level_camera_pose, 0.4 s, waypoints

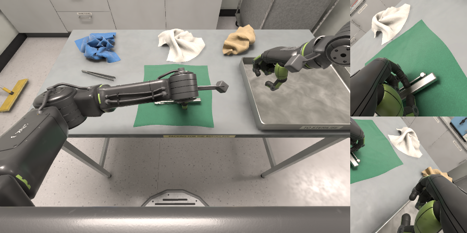R 264 383 365, 0 100 1, -42 -1 91, 16, tips 17 25 106, 17 69 108, 6 43 74, -10 41 66, -21 40 59. L 30 498 375, 1 100 0, 5 0 -100, 6, tips 18 -30 106, 19 -57 108, 7 -45 63, -11 -42 56, -22 -42 51. Base. Head 0 58. Camera 1325, 0 85 53, 100 0 0
R566596341500600501458499591016t500500500i500500500m500500500r500500500l500500500 L508625344501600500505500400006t500500500i500500500m500500500r500500500l500500500 B500500500 E500500

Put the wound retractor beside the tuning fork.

R566596341500600501459499591017t500499500i500501499 L508624344501600500505500400009t500504501i500497500r501501501 B501500500
